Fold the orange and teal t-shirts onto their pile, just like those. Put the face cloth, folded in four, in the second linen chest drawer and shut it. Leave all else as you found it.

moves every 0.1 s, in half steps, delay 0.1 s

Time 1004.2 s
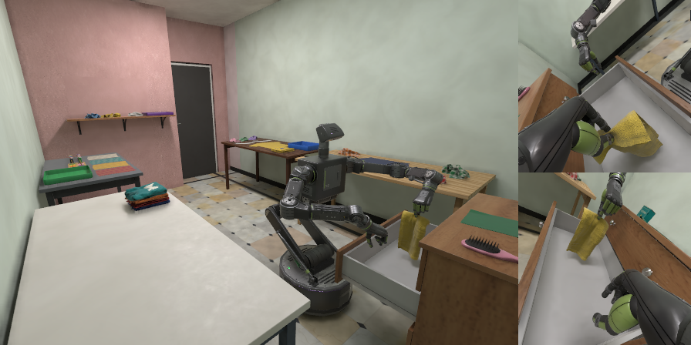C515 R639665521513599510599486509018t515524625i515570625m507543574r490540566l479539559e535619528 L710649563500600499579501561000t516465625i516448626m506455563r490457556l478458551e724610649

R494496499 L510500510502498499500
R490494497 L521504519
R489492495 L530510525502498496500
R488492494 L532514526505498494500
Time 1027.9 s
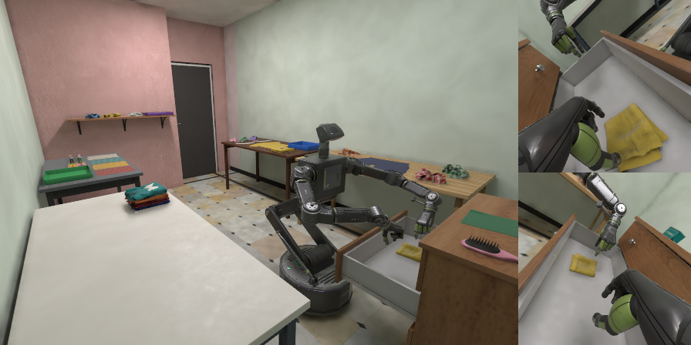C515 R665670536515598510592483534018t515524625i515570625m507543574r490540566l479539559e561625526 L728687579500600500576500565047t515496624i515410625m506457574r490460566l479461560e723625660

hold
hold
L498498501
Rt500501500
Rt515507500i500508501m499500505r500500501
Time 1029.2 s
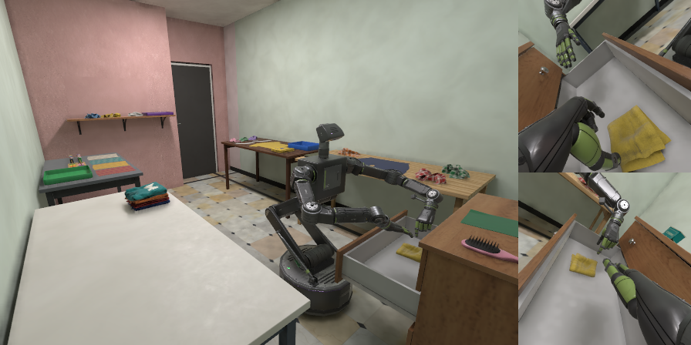C515 R665670536515598510592483534026t558603575i526639601m504647608r483638604l459617590e561625526 L728683578500600500576500565047t515496624i515410625m506457574r490460566l479461560e723624660

Rt494477520i495406482m501404494r505422507l507458514
Rt481470521i495429450m501409454r506404467l516426491
Rt477477515i498472451m498450442r505434443l516434461
Rt485488507r502479450l516468455
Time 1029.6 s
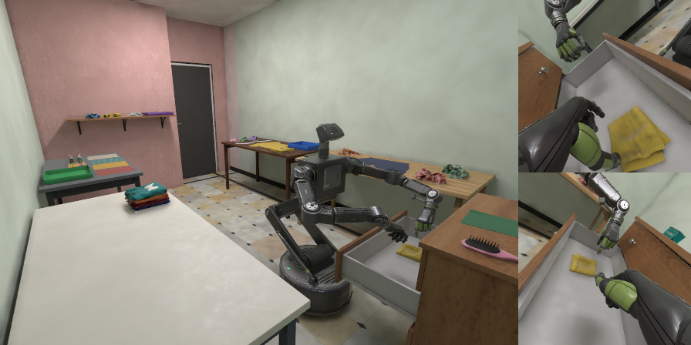C515 R665670536515598510592483534000t546576598i521542577m504542589r489543595l467551595e561625526 L728683578500600500576500565047t515496624i515410625m506457574r490460566l479461560e723624660

Rt494494503m501499489l505496471
Rt498497500i500500498m501501494r500501494l500501490
R498498504t499497500r500500498l500501496
R495494516500504500500t499497500m500501497r500501499 L498490501
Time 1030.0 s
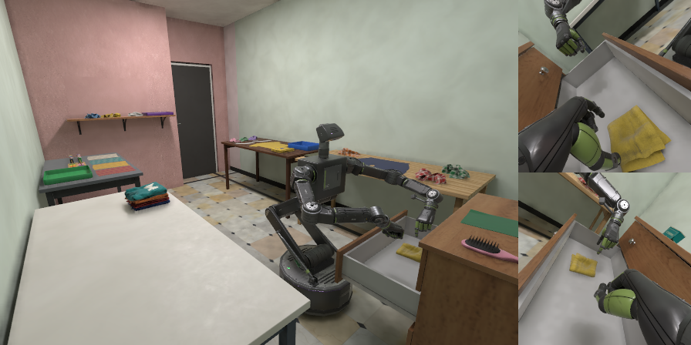C515 R665670536515598510592483534000t535568602i521542564m506540566r490537560l478538556e561625526 L728683578500600500576500565047t515496624i515410625m506457574r490460566l479461560e723624660

R492492530499510498500t499499500r500501499 L498484501
R491492539497514500500t499499500 L500480503
R491494541497516500500 L498480504
R491494546497516500500 L498478504
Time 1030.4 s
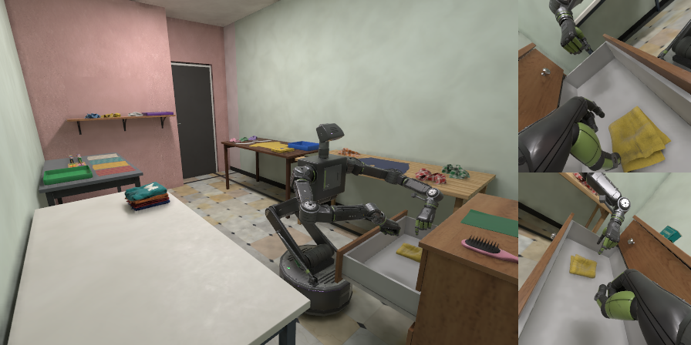C515 R663669543515598508595483527000t535565602i520542564m505540564r490538559l478538555e558624525 L728680578500600500576500565047t515496624i515410625m506457574r490460566l479461560e723624660

R489494550500516500500e493492498 L498478504502498499500
R488494551500518500500 L498476504e503484508
R487494554497520500500 L498476504
R487496557497520500500 L499476506
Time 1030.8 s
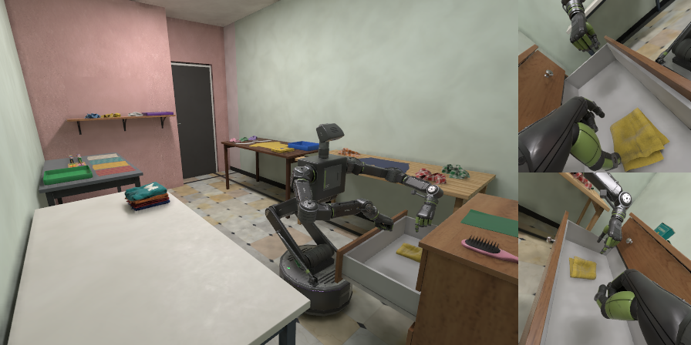C515 R661668553516599505597483515000t535565602i520542564m505540564r490538559l478538555e557623525 L728675579500600500576499565047t515496624i515410625m506457574r490460566l479461560e724621662

R488498558497520500500 L498478507
R485500558499522498500 L498476507500498500500
R485498561499524498500 L498474507
R483500565500524500500 L498476507
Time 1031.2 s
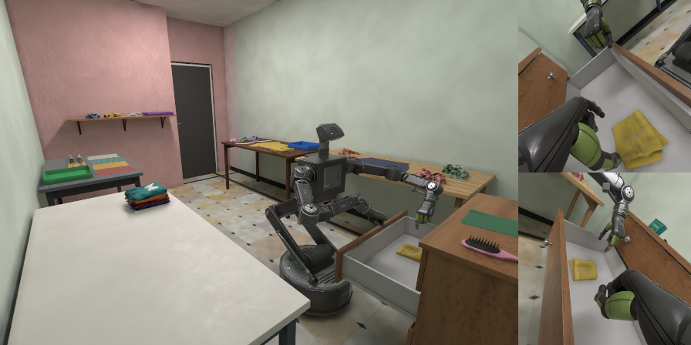C515 R658668566517598500598483500000t535565602i520542564m505540564r490538559l478538555e559628527 L728671580500600500575499566047t515496624i515410625m506457574r490460566l479461560e724619663

R480504571500522500500 L498478507
R477508574500522500500 L498480507500498500500
R477510574500524500500 L498480507
R478512571498524501500e564546537 L499482508
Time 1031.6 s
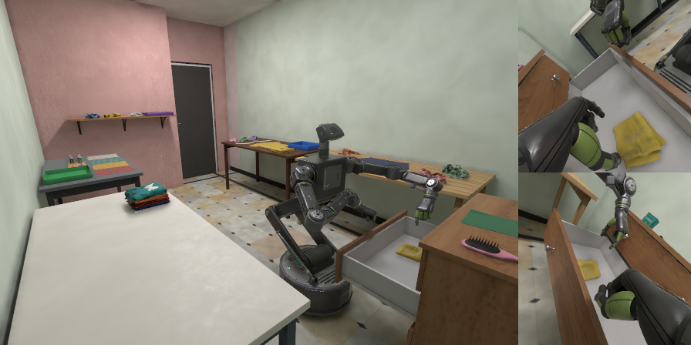C515 R654669581517598498597483483000t535565602i520542564m505540564r490538559l478538555e567638531 L728667582500600500575500567047t515496624i515410625m506457574r490460566l479461560e725618665

R480516567498524501500e565544542 L499482508500498500500
R483518555500524500500 L499484508
R488518541500522500500 L496484508500498500500
R492524530500516500500 L497484510500498500500
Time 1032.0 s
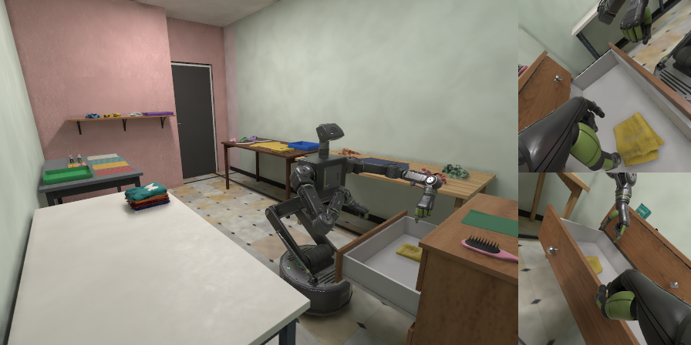C515 R651672594517598495592483466000t535565602i520542564m505540564r490538559l478538555e579648540 L728664583500600500574500567047t515496624i515410625m506457574r490460566l479461560e725616667

R497532520498510501500 L498484511499496498500
R499542513498506501500 L498486511
R499548508500504500500e491518511 L497488510500498500500
R498550507500504500500e489516508 L497488510
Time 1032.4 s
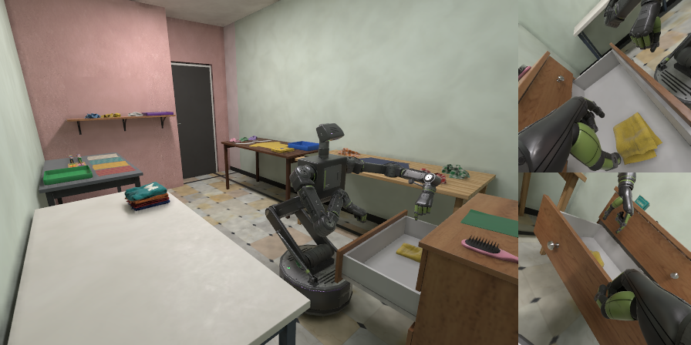C515 R651680598516599493590483459000t535565602i520542564m505540564r490538559l478538555e582654546 L728661585501600500572500569047t515496624i515410625m506457574r490460566l479461560e725615670

R498546504e488514507 L497488512500498500500
R498542501499502498500e486512508 L497490512
R499536498e486510505 L498492511500498500500
R497532500e488510504 L497492510500496500500
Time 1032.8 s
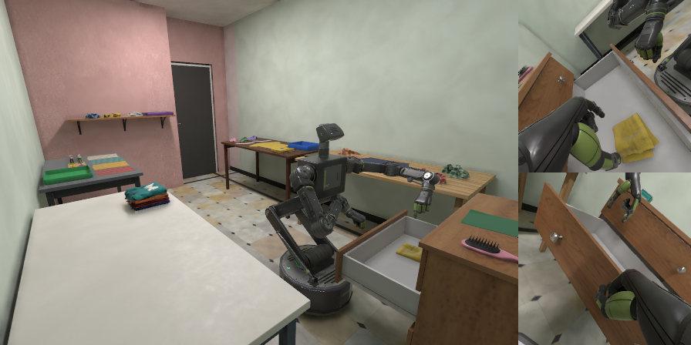C515 R650690599516598492588482457000t535565602i520542564m505540564r490538559l478538555e580657548 L727659588500600500572500570047t515496624i515410625m506457574r490460566l479461560e725614673

R498528501e491508504 L497492510
R500526500500502497500e491508504 L497492510
R499524498 L499494508
R497522500 L499496508500498500500
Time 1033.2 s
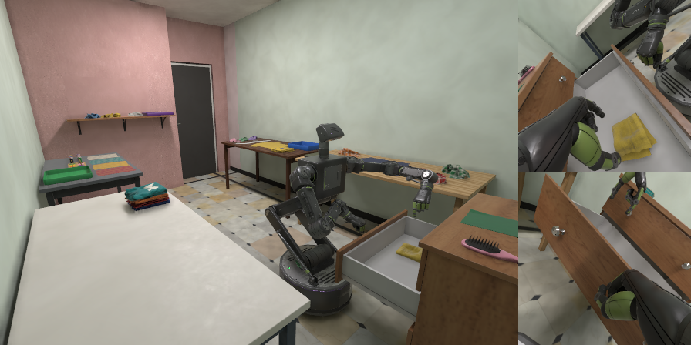C515 R651697598517598492588481456000t535565602i520542564m505540564r490538559l478538555e577659549 L727658590500600500570500571047t515496624i515410625m506457574r490460566l479461560e725614675

R499518498 L499496508
R499510498
hold
L497498500
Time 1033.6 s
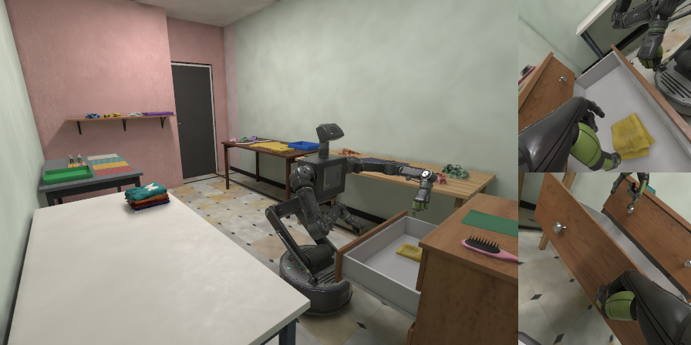C515 R651700598517598492588481456000t535565602i520542564m505540564r490538559l478538555e576660549 L727658591500600500570500572047t515496624i515410625m506457574r490460566l479461560e725614677

hold
hold
R500500497499502498500
R504502495498502497500
R505504494498502497500
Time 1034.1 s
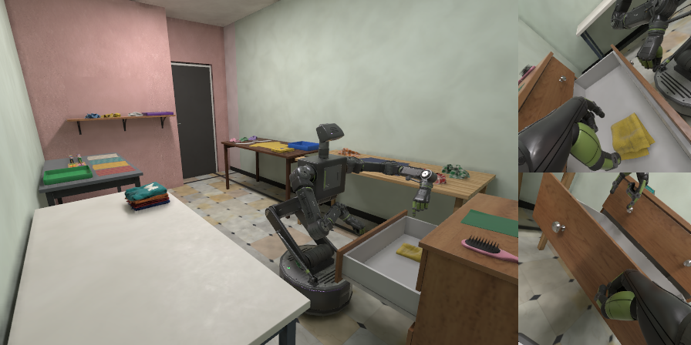C515 R651700598517598491587480455000t535565602i520542564m505540564r490538559l478538555e576660550 L727658591500600500570500572047t515496624i515410625m506457574r490460566l479461560e725614677

R504504492496502495500
R506504491496502495500
R506506488499502496500
R508504487499504496500
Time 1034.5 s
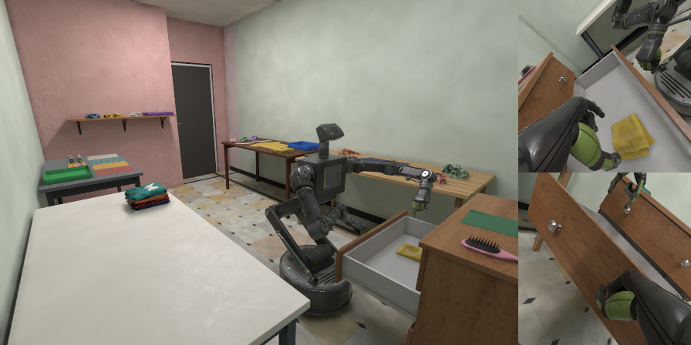C515 R652701596520597489586477455000t535565602i520542564m505540564r490538559l478538555e575661550 L727658591500600500570500572047t515496624i515410625m506457574r490460566l479461560e725614677

R508504487496504495500
R511502487496502495500
R511502485498502494500e505494496
R511502482498504494500
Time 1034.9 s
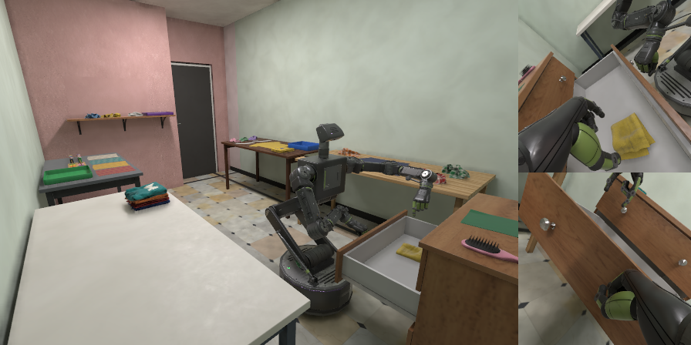C515 R655703593523596487584473453000t535565602i520542564m505540564r490538559l478538555e575661550 L727658591500600500570500572047t515496624i515410625m506457574r490460566l479461560e725614677

R513500481496504495500
R516498478495504494500
R518498477495504494500
R520498470495504494500
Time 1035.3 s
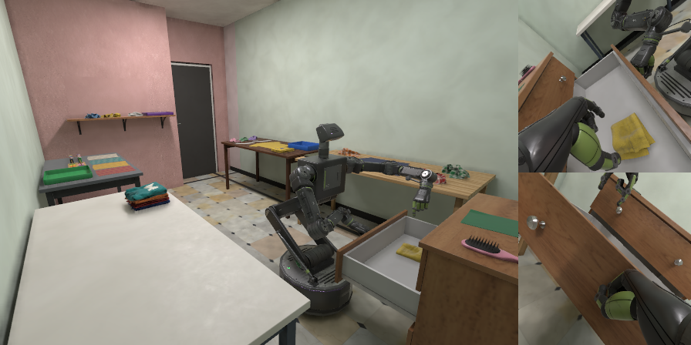C515 R658703589527595484582469452000t535565602i520542564m505540563r490537558l478538555e575660549 L727657591500600500570500572047t515496624i515410625m506457574r490460566l479461560e725614677

R529498459494504492500
R537498446495504494500m500501502r500501502e507484485
R539498442498504494500e510480483
R540498439498504494500e508480484
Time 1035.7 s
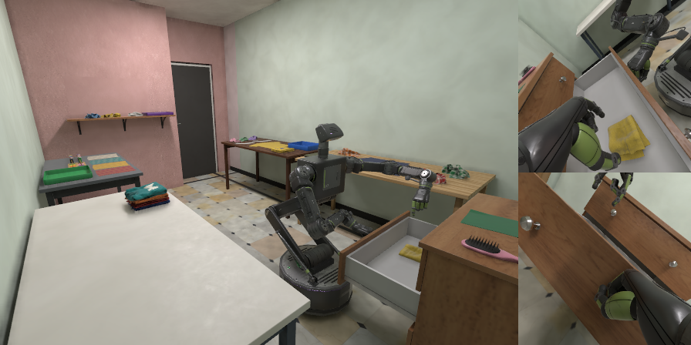C515 R663703584532592479578462451000t535565602i520542564m505539560r491537556l478538555e576660549 L727657592500600499570500572047t515496624i515410625m506457574r490460566l479461560e725614677

R541496438496504495500m501502504r499501503e508484487
R542496435496506495500e508484487
R542496435497506492500m501503505r499501504e511484487
R542496432497504492500r500502504
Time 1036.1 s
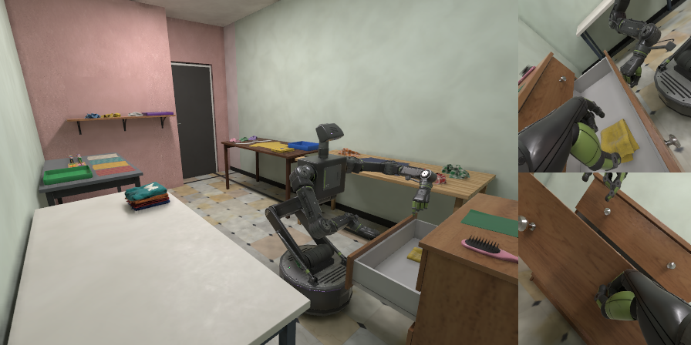C515 R669703576535590475575457450000t535565602i520542564m505538560r490537556l478538555e578658548 L727657592500600499570500572047t515496624i515410625m506457574r490460566l479461560e725614677

R542496432498504494500m500503506r500502504
R542494432498506494500m500503506r500502504
R540494433497506492500m500503506r500502504e516484491
R539494434495506494500m500504506r500502504
